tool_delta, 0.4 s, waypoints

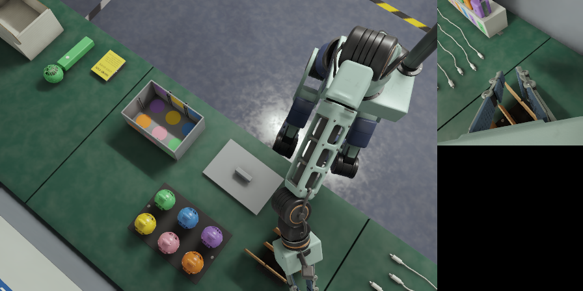R 214 937 -87, 21 68 -70, -92 -10 -38, 28. Base. Camera 1083, 0 95 31, 100 0 0

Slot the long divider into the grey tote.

R457534457535509480500 B500500500
